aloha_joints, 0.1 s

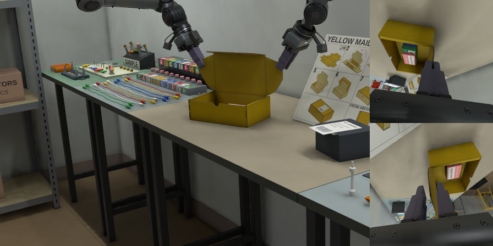R joints 62 35 -83 70 -58 13 25, 528 -135 1002, -5 56 -83, -100 -9 0, 23. L joints 36 39 -43 76 -72 -8 17, 501 194 989, 4 -55 -83, 100 8 0, 2. Torso joints 631. Base. Camera -969 -1136 1327, 69 67 -27, 68 -73 -7
[0.625, 0.674, -0.749, 1.328, -1.263, -0.134, 0.304, 0.02, 1.078, 0.616, -1.456, 1.229, -1.008, 0.228, 0.444, 0.24, 0.631, 0.000, 0.000, 0.000]

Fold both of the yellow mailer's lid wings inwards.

[0.624, 0.674, -0.749, 1.327, -1.263, -0.132, 0.302, 0.00, 1.066, 0.589, -1.464, 1.198, -0.992, 0.225, 0.432, 0.24, 0.631, 0.000, 0.000, 0.000]
